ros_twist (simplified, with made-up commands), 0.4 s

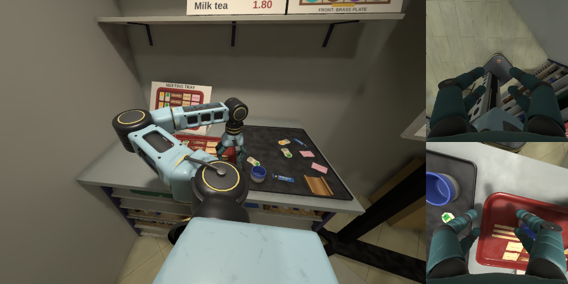R 43 -542 892, 1 0 -100, 97 23 1, 61, tips 19 -39 131, 19 39 131, -19 39 131, -19 -38 131. L 265 289 1070, 0 0 -100, 71 -70 0, 40, tips 19 28 131, 19 -28 131, -19 -28 131, -19 28 131. Base. Head -83 37. Camera 62 -87 1314, 10 -79 -60, -99 -12 0

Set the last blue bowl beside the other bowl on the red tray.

right_twist: {linear: {x: -0.208, y: 0.045, z: -0.009}, angular: {x: -0.01, y: 0.00, z: 0.02}}
right_gripper: {position: 0.062}
right_thumb: {thumb_x: 0.000, thumb_y: 0.000, thumb_z: 0.000}
right_index: {index_x: 0.000, index_y: 0.000, index_z: 0.000}
right_middle: {middle_x: 0.000, middle_y: 0.000, middle_z: 0.000}
right_ring: {ring_x: 0.000, ring_y: 0.000, ring_z: 0.000}
left_twist: {linear: {x: -0.001, y: -0.001, z: 0.000}, angular: {x: 0.00, y: 0.00, z: 0.00}}
left_gripper: {position: 0.040}
left_thumb: {thumb_x: 0.000, thumb_y: 0.000, thumb_z: 0.000}
left_index: {index_x: 0.000, index_y: 0.000, index_z: 0.000}
left_middle: {middle_x: 0.000, middle_y: 0.000, middle_z: 0.000}
left_ring: {ring_x: 0.000, ring_y: 0.000, ring_z: 0.000}
cmd_vel: {linear: {x: 0.000, y: 0.000}, angular: {z: 0.000}}
head: {pan: 0.00, tilt: 0.00}
